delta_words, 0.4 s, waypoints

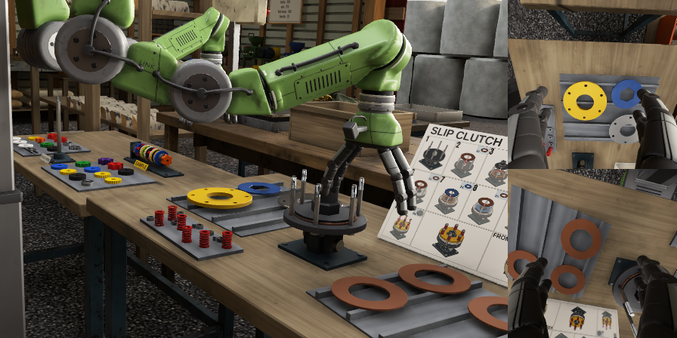R 211 250 944, 0 100 0, -79 0 62, 126, tips 19 -74 147, 18 74 146, -18 74 146, -18 -74 146. L -113 214 1545, 0 100 0, 78 0 62, 126, tips 18 74 147, 18 -74 147, -18 -74 147, -18 74 147. Base. Camera 1250, 1 22 98, 100 -6 0

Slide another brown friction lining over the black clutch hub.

R right 11 down 123 near 43 cw 4t500500500i500500500m500500500r500500500 L right 0 B500500500
